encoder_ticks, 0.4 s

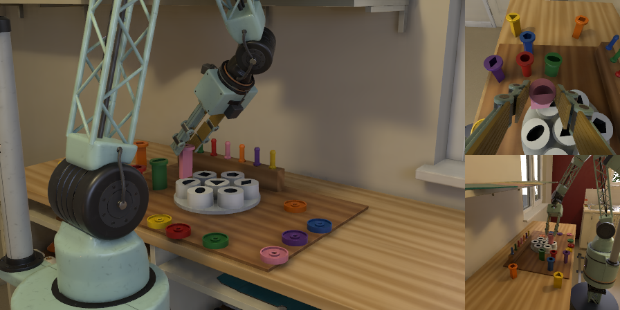R joints 7 11 141 58 51 -137, 457 174 1054, 1 66 -75, 99 -9 -6, 49. Torso joints 43. Base. Camera -583 -811 1423, 75 60 -27, 63 -78 0
2123,2167,3656,2710,2624,486,49,43,0,0,2048

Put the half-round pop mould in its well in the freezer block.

2108,2189,3664,2777,2591,410,40,43,0,0,2048
